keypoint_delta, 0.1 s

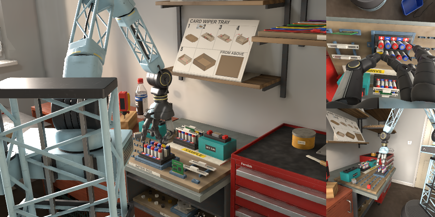R -27 640 1550, 2 100 -1, -73 2 69, 0, tips 0 -11 176, 30 95 176, 0 8 178, -30 96 176. Base. Camera 1633, -1 31 95, 100 4 0

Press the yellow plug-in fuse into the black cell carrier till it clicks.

R500503501t500523488i500499500m500465479r500500500
